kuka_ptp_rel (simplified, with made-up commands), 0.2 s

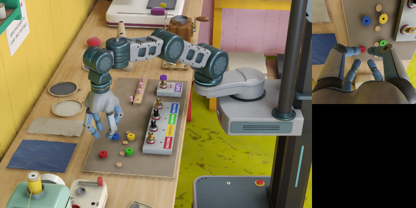R joints -17 -28 50 37 0 93 -82, 582 403 109, -1 -1 -100, -59 81 0, 35, tips 0 -27 158, 27 0 158, 0 27 157, -27 0 158. Torso joints 530. Base. Camera 366 1797 1096, 3 -84 -54, -100 -2 -1

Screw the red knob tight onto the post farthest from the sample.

PTP_REL {A1 -3.36, A2 4.05, A3 3.40, A4 -6.02, A5 0.93, A6 2.56, A7 -4.67}
